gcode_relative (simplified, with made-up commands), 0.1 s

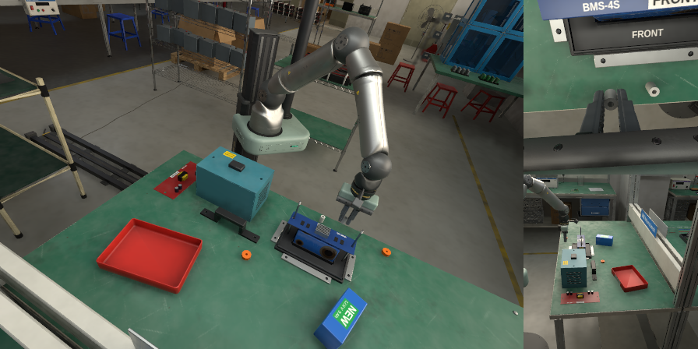R 584 71 73, 0 0 -100, -74 -67 0, 15. Base. Camera 949 -491 662, -67 39 -63, 37 91 17

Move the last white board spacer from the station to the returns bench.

G91 G1 X-3.3 Y2.1 Z-12.9 A0.0 B0.0 C0.0 S0.0
